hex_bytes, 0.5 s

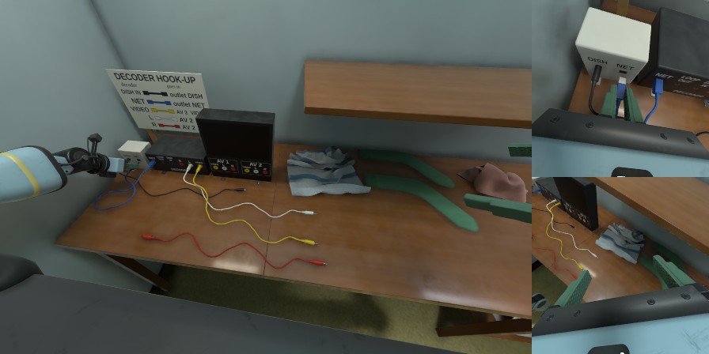R 352 198 189, -29 60 74, 75 -34 57, 110. L -536 502 530, 9 73 68, 99 0 -14, 14. Base. Head 9 47. Camera 563, 0 73 68, 100 0 0

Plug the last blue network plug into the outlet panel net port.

8008008008008008000008837FB85181480F7EDFFF800800800800800
